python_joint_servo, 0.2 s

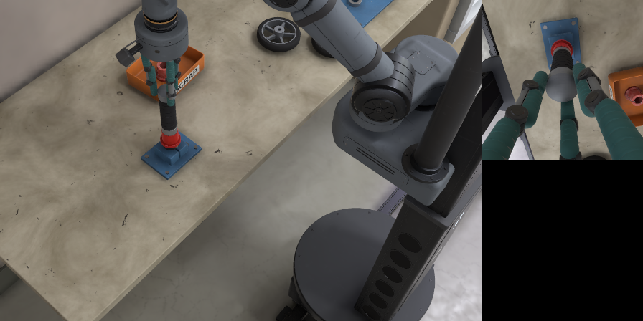R joints -86 60 37 77 -22 78 59, 457 345 1014, 0 0 -100, 82 57 0, 36. Torso joints 786. Base. Camera -220 959 2064, 35 -46 -82, -76 -65 4
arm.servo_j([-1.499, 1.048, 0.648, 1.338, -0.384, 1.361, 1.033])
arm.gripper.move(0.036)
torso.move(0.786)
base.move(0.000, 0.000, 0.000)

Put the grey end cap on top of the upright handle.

arm.servo_j([-1.537, 1.100, 0.665, 1.314, -0.379, 1.364, 1.490])
arm.gripper.move(0.025)
